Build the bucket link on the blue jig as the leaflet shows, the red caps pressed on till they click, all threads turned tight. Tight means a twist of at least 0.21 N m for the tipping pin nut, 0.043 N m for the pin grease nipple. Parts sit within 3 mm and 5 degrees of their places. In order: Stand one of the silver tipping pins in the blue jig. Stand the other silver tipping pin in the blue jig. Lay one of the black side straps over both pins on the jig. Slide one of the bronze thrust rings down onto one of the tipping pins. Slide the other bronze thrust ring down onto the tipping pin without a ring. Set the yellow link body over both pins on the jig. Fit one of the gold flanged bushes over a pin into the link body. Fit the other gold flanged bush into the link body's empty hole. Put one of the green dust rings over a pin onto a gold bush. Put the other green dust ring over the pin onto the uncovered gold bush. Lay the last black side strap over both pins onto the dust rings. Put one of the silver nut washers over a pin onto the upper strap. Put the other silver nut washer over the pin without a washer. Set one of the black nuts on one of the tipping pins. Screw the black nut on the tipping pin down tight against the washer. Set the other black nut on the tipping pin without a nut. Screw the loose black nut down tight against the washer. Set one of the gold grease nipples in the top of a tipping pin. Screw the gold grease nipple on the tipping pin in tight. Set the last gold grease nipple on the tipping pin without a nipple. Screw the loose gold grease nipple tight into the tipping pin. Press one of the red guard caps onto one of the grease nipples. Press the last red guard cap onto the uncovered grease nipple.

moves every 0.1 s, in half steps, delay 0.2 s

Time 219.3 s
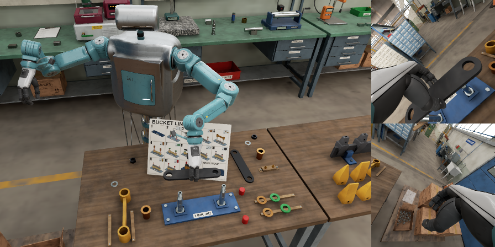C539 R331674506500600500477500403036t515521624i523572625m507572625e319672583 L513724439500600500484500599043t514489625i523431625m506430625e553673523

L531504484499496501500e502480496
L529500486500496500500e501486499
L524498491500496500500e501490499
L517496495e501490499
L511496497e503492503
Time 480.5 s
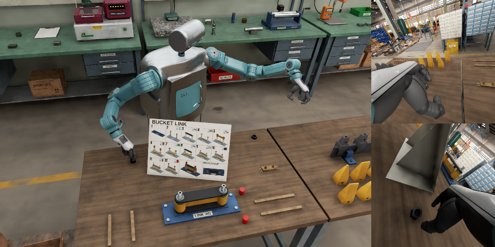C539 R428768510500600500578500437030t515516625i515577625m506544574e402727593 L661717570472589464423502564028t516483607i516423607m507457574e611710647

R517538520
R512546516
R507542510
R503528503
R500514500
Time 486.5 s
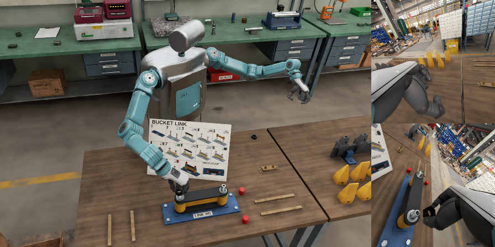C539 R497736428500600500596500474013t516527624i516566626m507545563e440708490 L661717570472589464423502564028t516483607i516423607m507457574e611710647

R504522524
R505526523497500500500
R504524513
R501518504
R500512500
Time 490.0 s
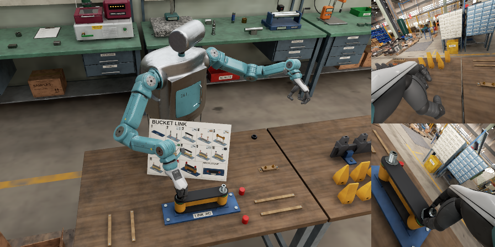C539 R498749433500600499550499413019t515523625i515570626m507545563e431720498 L662717570472589464423502564028t516483607i516423607m507457574e611710647

Rm500500506
Rm500500505
Rm500499504
hold
hold
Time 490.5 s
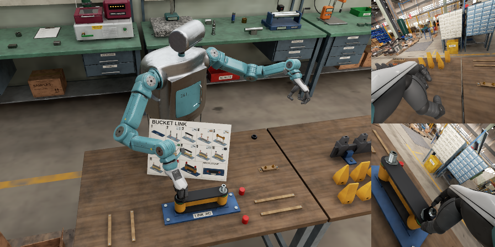C539 R498749433500600499550499413032t515514625i515579626m507544572e431720498 L662717570472589464423502564028t516483607i516423607m507457574e611710647

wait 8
R500498500
hold
hold
hold
Re497490497
R501500499e486474491
Re478460485
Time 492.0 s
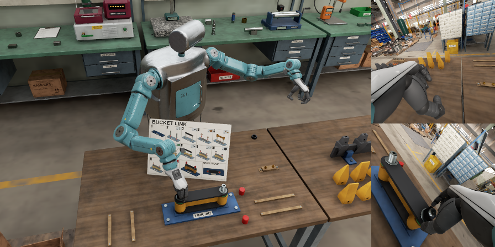C539 R499748433500600499550500413032t515514625i515579626m507543574e431719498 L662717570472589464423502564028t516483607i516423607m507457574e611710647

Re476456484
Re479456487
Re483458488
Re486462488
hold
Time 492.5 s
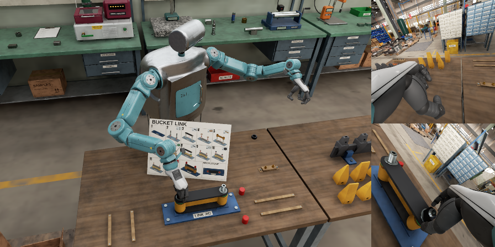C539 R499748433500600499550499413032t515514625i515579626m507543574e426708495 L662717570472589464423502564028t516483607i516423607m507457574e611710647

hold
hold
R499500501
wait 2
R494500511
R487498521
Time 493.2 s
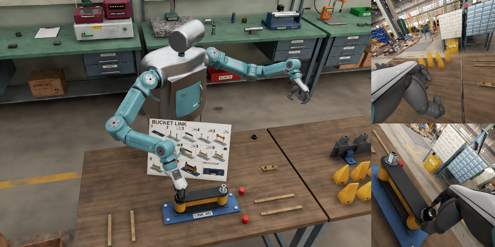C539 R498748433500600499550499413032t515514625i515579626m507543574e425706494 L662717570472589464423502564028t516483607i516423607m507457574e611710647

R478496515
R476498504
R473500504i500498499
R473502509
R476502518i500494499
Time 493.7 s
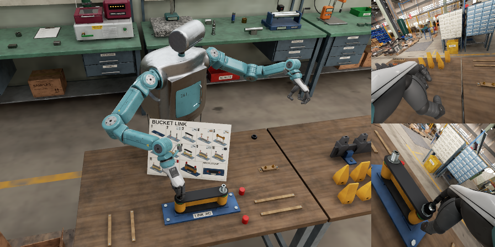C539 R494748436500600499550499413034t515514625i515583626m507543574e419703496 L662717570472589464423502564028t516483607i516423607m507457574e611710647

R484502524i500493500
R492500530i500492500
R502500531i501492500
R512500530i502494500
R521502525
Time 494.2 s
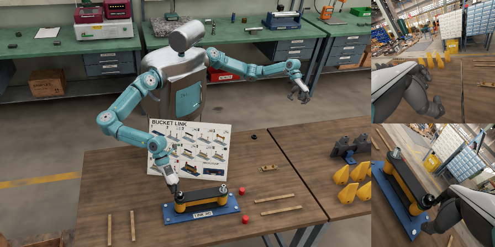C539 R489748441500600499549499413033t515514625i513580625m507543574e413700498 L661717569472589464423502564028t516483607i516423607m507457574e611710646

R527502516i502501501
R531502509i502503501
R530502499i501505501
R527502491i500506500
R522502482i500507500
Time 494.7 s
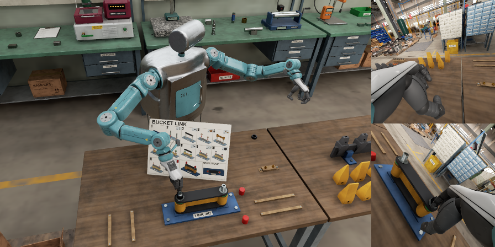C539 R495748445500600499550499413029t515514625i516573625m507543574e417703497 L661717570472589464423502564028t516483607i516423607m507457574e611710647

R517502478i499506500
R508500473
R498500472i498505500
R489500471500502500500
R482500476
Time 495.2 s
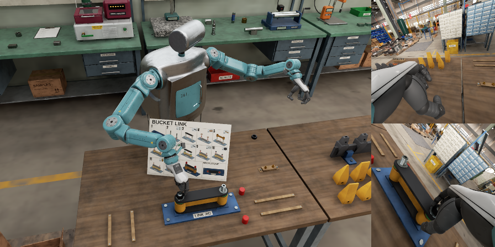C539 R499748440500600499550500414032t515514625i516579626m507543574e422706495 L662717570472589464423502564028t516483607i516423607m507457574e611710647

R476500484
R473500492i499498500
R474500502i500497500
R476500509i500496500
R478502518i501494500
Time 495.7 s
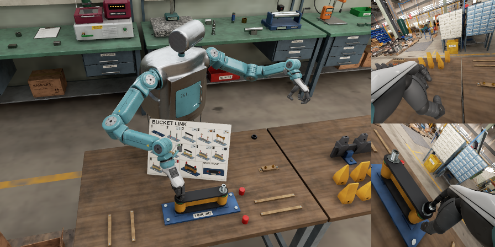C539 R494748436500600499550500413034t515514625i514583625m507543574e419704496 L661717570472589464423502564028t516483607i516423607m507457574e611710647

R482500525i501493500
R492500530
R502500531i502492500
R513502531e496492501
R521502527i502496500
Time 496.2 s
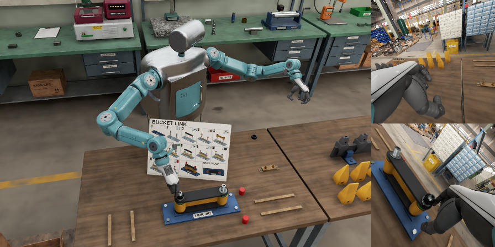C539 R489748441500600499549499413033t515514625i514580625m507543574e413700498 L661717569472589464423502564028t516483607i516423607m507457574e611710646

R527500516i502501500
R530502508i501503500
R531502498i500505500
R530502491i500506500
R523502484i500508501
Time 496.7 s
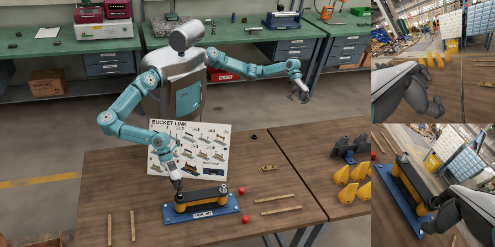C539 R495748445500600499549500413029t515514625i516573625m507543574e416702497 L661717570472589464423502564028t516483607i516423607m507457574e611710647

R516502476i499508501
R508500470i499508501
R499500470
R491500473
R484500477i498503499
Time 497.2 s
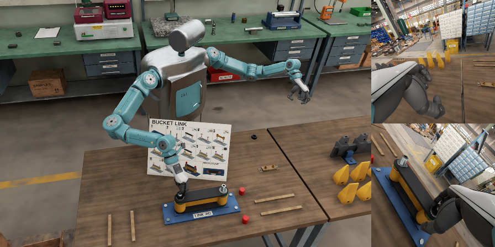C539 R499748440500600500550500413033t515514625i516580626m507543574e422705495 L662717570472589464423502564028t516483607i516423607m507457574e611710647

R476500484i498500499
R475500491
R485498495i500497500
Ri500496500
Ri501495500
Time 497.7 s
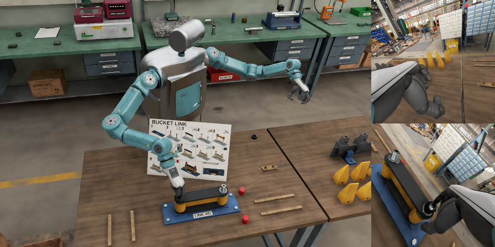C539 R494748436500600499550500413035t515514625i514584625m507543574e420704495 L661717570472589464423502564028t516483607i516423607m507457574e611710647

Ri501494500
Ri501494500
R493502504
R484502510i500493500
R477500516
R480500522i501492500
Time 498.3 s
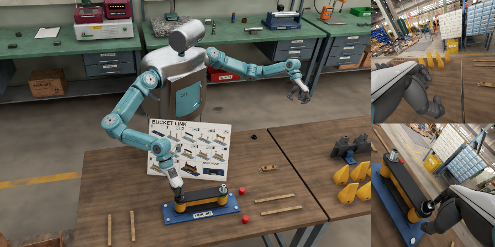C539 R493748436500600499549499413034t515514625i515582625m507543574e418703496 L662717570472589464423502564028t516483607i516423607m507457574e611710647

R488502528
R498502532i502493500
R508500531
R516500529
R522500520i501501500
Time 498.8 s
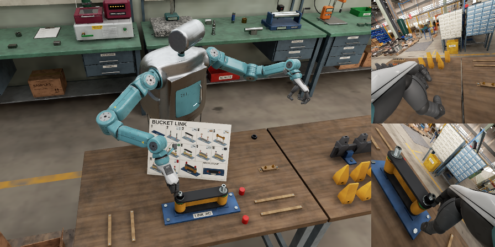C539 R489749442500600499549499413030t515514625i515575625m507543574e413700498 L661717570472589464423502564028t516483607i516423607m507457574e611710647

R527502513i501504500
R528500503i500505500
R528502495i500505500
R524500485i499506500
R519502479i499507500
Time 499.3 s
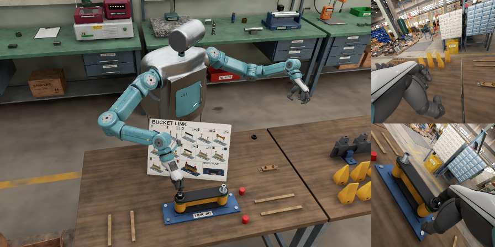C539 R496748445500600499550500413030t515514625i516574625m507543574e417703497 L661717570472589464423502564028t516483607i516423607m507457574e611710647

R510502473i499507500
R502502470i499506500
R494500470
R486500474
R479500481i498501501
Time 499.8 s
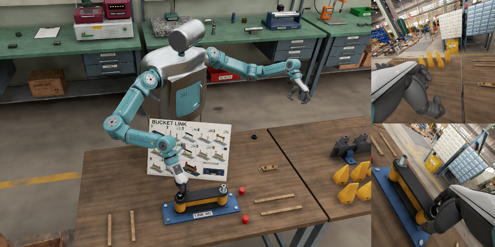C539 R499749440500600500550500413033t515514625i516580625m507543574e423706495 L662717570472589464423502564028t516483607i516423607m507457574e611710647

R473500487
R473500495i499498500
R474500505i500496500
R476500515i501495499
R480500522i501494500
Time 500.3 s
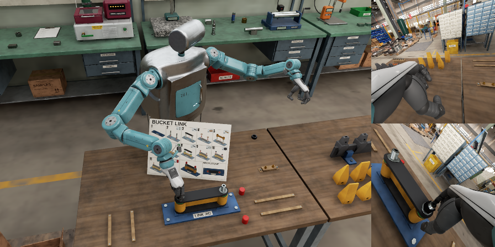C539 R493749436500600499550500413035t515514625i514584626m507543574e418703496 L662717570472589464423502564028t516483607i516423607m507457574e611710647

R490500527i502495500
R499500531i502494500
R508500531
R516500529i502495500
R524502522i502499500
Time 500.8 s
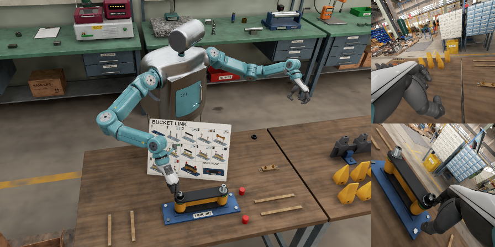C539 R489749441500600499549499413032t515514625i514578625m507543574e413700498 L661717569472589464423502564028t516483607i516423607m507457574e611710647

R529502513i502502500
R531502504i501504500
R528502495i501506500
R524502485i500506501
R519500479
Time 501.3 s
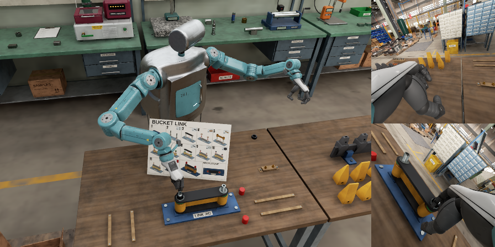C539 R496749445500600499550499413030t515514625i516576625m507543574e417704497 L662717570472589464423502564028t516483607i516423607m507457574e611710647

R512500475i498504501
R505500470i498504500
R495500472
R485500473i498503499
R488498473
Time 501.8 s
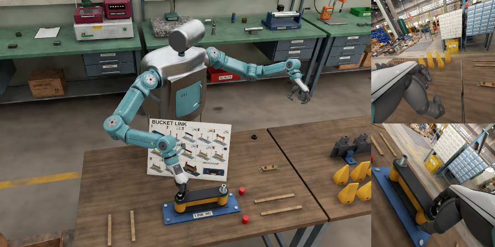C539 R499749440500600500550500413032t515514625i516579626m507543574e423706495 L662717570472589464423502564028t516483607i516423607m507457574e611710647

R499496473
R509496480i499498500
R507498490i500498500
R503500497
Ri501499500
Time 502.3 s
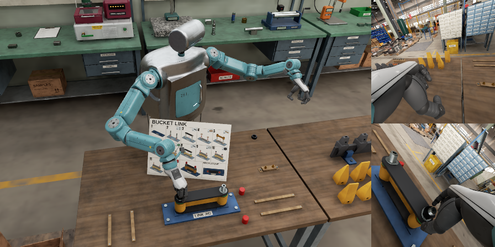C539 R499748433500600500550500413033t515514625i514581625m507543574e425707494 L662717570472589464423502564028t516483607i516423607m507457574e611710647

hold
hold
R493502513i500499500
R487504524
R478502518
R474500505
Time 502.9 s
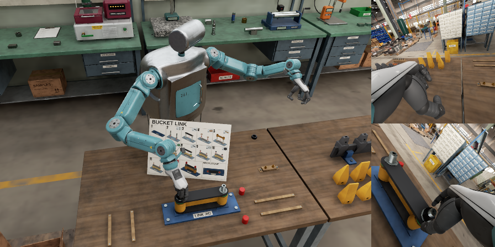C539 R498749435500600499550500413033t515514625i515580625m507543574e423706495 L662717570472589464423502564028t516483607i516423607m507457574e611710647

R473500504
R473502509i501495500
R477502519
R484502527i501492501
R494500531
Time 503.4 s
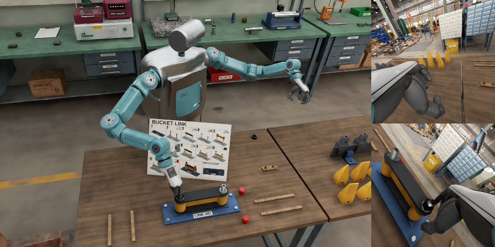C539 R491749437500600499549499413035t515514625i514584625m507543574e416702497 L662717570472589464423502564028t516483607i516423607m507457574e611710647

R502500534i502491500
R513500531e494492500
R521502525
R525502515i501501500
R527500508i500504500
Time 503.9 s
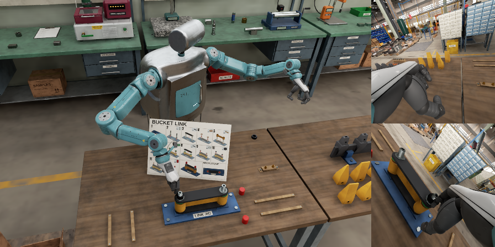C539 R491749445500600499549499413030t515514625i515574625m507543574e413700498 L661717570472589464423502564028t516483607i516423607m507457574e611710647

R527500499i499505500
R524500491
R522502482i499505500
R516502476
R509500472
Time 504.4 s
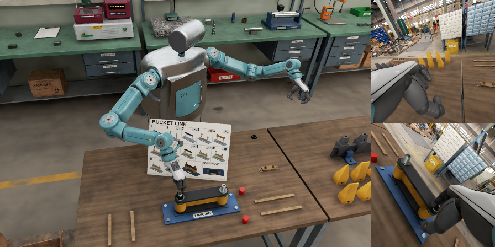C539 R498749445500600500550500413032t515514625i515578625m507543574e419705496 L662717570472589464423502564028t516483607i516423607m507457574e611710647

R499498467i499503500
R497496459
R494496453i499503500
R496496467
Ri500499500
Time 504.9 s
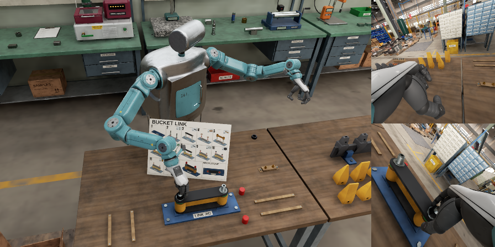C539 R499749436500600500550500413033t515514625i515581625m507543574e424706494 L662717570472589464423502564028t516483607i516423607m507457574e611710647

hold
Ri500498500
hold
hold
R500506500500498500500t500505500i500495500
R501510499501490499500
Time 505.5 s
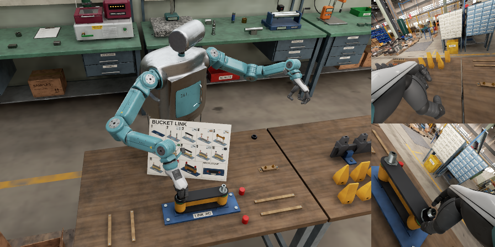C539 R499748433500600499550500413033t515514625i515580625m507543574e425706494 L661717570472589464423502564028t516483607i516423607m507457574e611710647

R501508499503460500500
R500502500501428501500t501505499i501495499
R499498499500410500500t500501500i500499500
R499500499499406499500t500504500i500495500
R501500499499406499500t500501500i500500501
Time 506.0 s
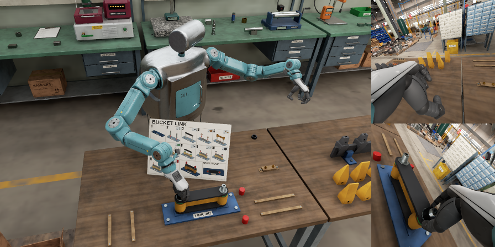C539 R499750433499600501577501436023t515520624i515573625m507543574e425705493 L661717570472589464423502564028t516483607i516423607m507457574e611710647

R501500501500412500500t500503500i500497500
R501498501501444499500t500510498i501491498m500500498
R501500501t500504500i500495500m500501500
Rt500499500i500497500
R500500500499502501500t500502500
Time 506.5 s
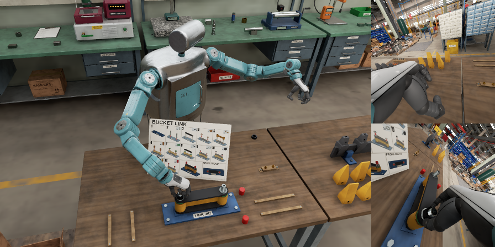C539 R499750433500600501600500497016t515524624i516567624m507543573e437705490 L662717570472589464423502564028t516483607i516423607m507457574e611710647

Rt500510498i501492498m500500498
Rt501518496i502485496m500500497
R500500500500502500500t501519495i502484495m500500497
Rt502519495i503483495m500500497
Rt502519495m500500497
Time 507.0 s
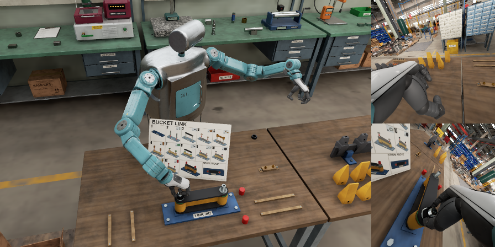C539 R499750433500600500600500496014t515526624i516565625m507544571e436706490 L661717570472589464423502564028t516483607i516423607m507457574e611710647

Ri502483495m500500497
Rm500500497
R501500501500514500500
R500500500500540500500t502520494m500500497
R500500500500560500500
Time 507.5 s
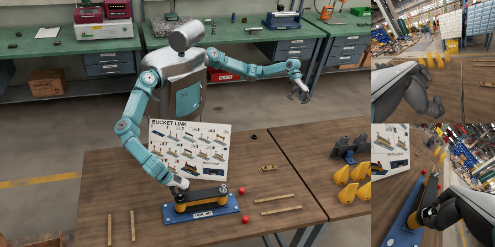C539 R499750433500600500600500495014t515526624i515565625m507544567e435706490 L661717570472589464423502564028t516483607i516423607m507457574e611710647

R500500500500570500500m500500497
R500500500500572500500
R500500500500574500500
R500500500500574500500
R500500500499574499500
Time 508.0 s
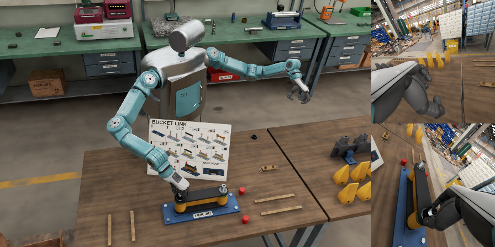C539 R499750433499600500582501442014t515526624i515565625m507544563e425705494 L661717570472589464423502564028t516483607i516423607m507457574e611710647

R501500499499572499500
R501500499501572499500
R500500500501566499500e533512494
R500500500500554500500
R501500501500542500500
